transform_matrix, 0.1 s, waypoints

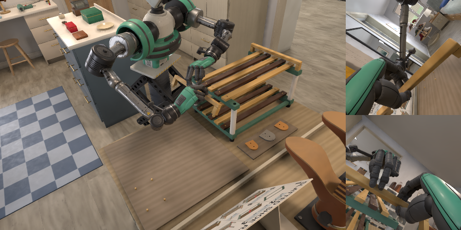R 495 -326 288, 34 83 -45, 17 41 90, 13, tips 14 31 125, 23 60 125, 7 60 126, -10 43 55, -22 42 50. L 432 -291 288, 13 -57 -81, 33 80 -51, 13, tips 15 -32 124, 24 -60 125, 6 -60 125, -10 -40 58, -21 -40 52. Base. Camera 879 -975 839, -49 58 -65, 81 57 -11
right matrix: -0.925 0.175 0.338 0.495 0.381 0.410 0.829 -0.326 0.006 0.895 -0.446 0.288; gripper: 0.013; thumb: 0.014 0.031 0.125; index: 0.023 0.060 0.125; middle: 0.007 0.060 0.126; ring: -0.010 0.043 0.055; little: -0.022 0.042 0.050
left matrix: -0.935 0.329 0.131 0.432 0.200 0.796 -0.571 -0.291 -0.292 -0.508 -0.810 0.288; gripper: 0.013; thumb: 0.015 -0.032 0.124; index: 0.024 -0.060 0.125; middle: 0.006 -0.060 0.125; ring: -0.010 -0.040 0.058; little: -0.021 -0.040 0.052
base: 0.000 0.000 0.000

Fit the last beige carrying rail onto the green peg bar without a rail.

right matrix: -0.923 0.177 0.343 0.495 0.386 0.413 0.825 -0.326 0.005 0.893 -0.450 0.289; gripper: 0.014; thumb: 0.015 0.032 0.124; index: 0.023 0.061 0.125; middle: 0.007 0.061 0.126; ring: -0.010 0.044 0.055; little: -0.021 0.042 0.050
left matrix: -0.935 0.329 0.132 0.432 0.200 0.796 -0.572 -0.290 -0.293 -0.508 -0.810 0.289; gripper: 0.000; thumb: 0.017 -0.052 0.117; index: 0.022 -0.050 0.121; middle: 0.006 -0.051 0.121; ring: -0.010 -0.041 0.057
